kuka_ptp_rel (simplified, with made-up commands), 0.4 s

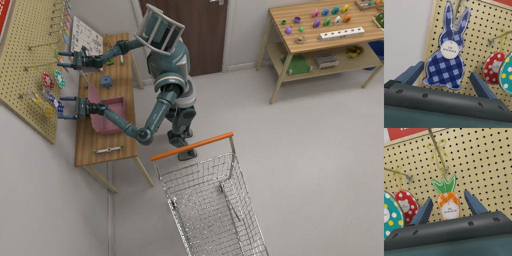R joints 68 15 -56 94 -31 -61 69, 655 -53 1343, 94 0 34, 0 -100 1, 76. L joints 71 56 -68 106 -28 -46 97, 643 271 1303, 94 -1 33, -1 -100 -1, 110. Torso joints 472. Base. Camera 39 1155 2412, -5 -49 -87, -98 18 -4

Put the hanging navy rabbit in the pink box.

R: PTP_REL {A1 -0.11, A2 -0.08, A3 -0.03, A4 0.07, A5 -0.19, A6 -0.20, A7 0.05}
R: GRIP(63.8)
L: PTP_REL {A1 0.04, A2 0.00, A3 0.03, A4 0.00, A5 0.02, A6 0.05, A7 -0.02}
L: GRIP(98.2)
